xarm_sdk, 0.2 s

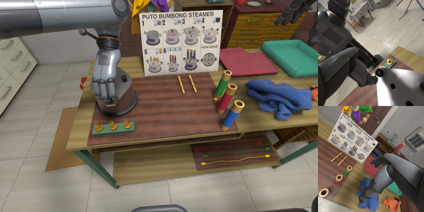R 495 -382 1162, 0 0 -100, 100 0 0, 96, tips 17 -13 122, 29 106 123, 6 107 125, -18 107 121. L 489 140 977, 3 0 -100, 99 -15 3, 37, tips 17 -20 123, 26 -74 124, 6 -73 124, -15 -73 121. Camera 126 -5 1327, 64 -4 -77, -6 -100 0
right.set_servo_cartesian([494.5, -382.2, 1162.0, -180.0, -0.1, 90.0])
right.set_gripper_position(850)
right.move_thumb(16.8, -12.7, 121.9)
right.move_index(29.1, 106.0, 123.5)
right.move_middle(5.6, 107.0, 124.6)
right.move_ring(-18.0, 106.8, 121.1)
left.set_servo_cartesian([489.3, 139.8, 977.4, 178.2, -0.4, 81.3])
left.set_gripper_position(330)
left.move_thumb(16.6, -19.8, 123.4)
left.move_index(26.0, -73.9, 124.5)
left.move_middle(5.6, -73.3, 124.4)
left.move_ring(-14.9, -73.5, 121.3)

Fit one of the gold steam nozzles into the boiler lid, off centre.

right.set_servo_cartesian([494.5, -381.9, 1162.0, -180.0, 0.0, 90.0])
left.set_servo_cartesian([483.3, 134.3, 978.3, 177.2, -0.4, 90.3])
left.set_gripper_position(328)
left.move_thumb(16.5, -20.1, 123.4)
left.move_index(26.1, -73.7, 124.4)
left.move_middle(5.6, -74.2, 125.1)
left.move_ring(-15.0, -72.8, 121.2)
